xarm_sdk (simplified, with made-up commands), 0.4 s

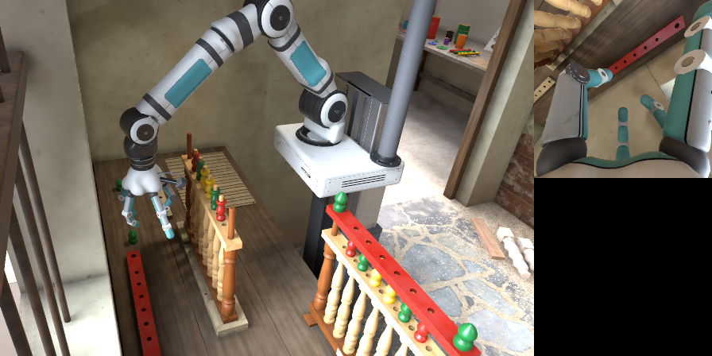R 612 122 320, -1 -1 -100, 100 0 -1, 62, tips 0 -39 147, 112 -36 130, 22 31 147, -23 32 147, -113 -37 129. Base. Camera 716 1050 1004, -36 -77 -52, -92 38 7
arm.set_servo_cartesian([612.2, 122.3, 320.0, -179.5, 0.4, 89.9])
arm.set_gripper_position(331)
arm.move_thumb(0.0, -39.0, 146.7)
arm.move_index(111.5, -36.1, 130.5)
arm.move_middle(22.5, 30.9, 146.9)
arm.move_ring(-23.0, 31.7, 146.7)
arm.move_little(-112.6, -36.8, 129.2)
base.move(0.0, 0.0, 0.0)

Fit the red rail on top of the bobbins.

arm.set_servo_cartesian([617.8, 124.4, 220.1, -179.5, 0.5, 89.9])
arm.set_gripper_position(333)
arm.move_thumb(0.0, -38.5, 146.7)
arm.move_index(112.9, -36.3, 128.9)
arm.move_ring(-23.2, 31.9, 146.7)
arm.move_little(-112.7, -36.9, 129.1)
base.move(-0.1, -0.2, 0.0)
